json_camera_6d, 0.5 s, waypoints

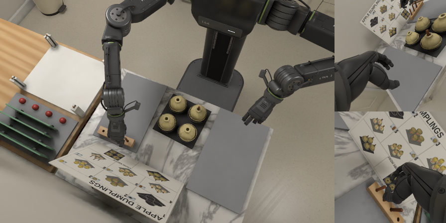R -175 106 956, 5 37 93, -10 93 -36, 10, tips 14 23 90, 15 55 91, 5 36 63, -8 34 55, -18 33 50. L 317 18 898, 5 37 93, 71 -66 23, 39, tips 12 -13 105, 20 -65 106, 5 -65 106, -8 -34 56, -18 -33 50. Base. Camera 1017, -5 -37 -93
{"right": {"position": [-0.175, 0.106, 0.956], "rotation": [0.994, 0.072, -0.081, -0.097, 0.928, -0.361], "gripper": 0.010, "thumb": [0.014, 0.023, 0.090], "index": [0.015, 0.055, 0.091], "middle": [0.005, 0.036, 0.063], "ring": [-0.008, 0.034, 0.055], "little": [-0.018, 0.033, 0.050]}, "left": {"position": [0.317, 0.018, 0.898], "rotation": [-0.700, -0.649, 0.298, 0.712, -0.664, 0.226], "gripper": 0.039, "thumb": [0.012, -0.013, 0.105], "index": [0.020, -0.065, 0.106], "middle": [0.005, -0.065, 0.106], "ring": [-0.008, -0.034, 0.056], "little": [-0.018, -0.033, 0.050]}, "base": [0.000, 0.000, 0.000]}

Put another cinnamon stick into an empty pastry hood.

{"right": {"position": [-0.174, 0.117, 0.986], "rotation": [0.994, 0.072, -0.081, -0.097, 0.928, -0.361], "gripper": 0.010, "thumb": [0.014, 0.023, 0.090], "index": [0.015, 0.055, 0.091], "middle": [0.005, 0.036, 0.063], "ring": [-0.008, 0.034, 0.055], "little": [-0.017, 0.033, 0.051]}, "left": {"position": [0.317, 0.018, 0.898], "rotation": [-0.700, -0.649, 0.298, 0.712, -0.664, 0.226], "gripper": 0.039, "thumb": [0.013, -0.013, 0.105], "index": [0.020, -0.065, 0.106], "middle": [0.005, -0.065, 0.105], "ring": [-0.008, -0.034, 0.056], "little": [-0.017, -0.033, 0.050]}, "base": [0.000, 0.000, 0.000]}
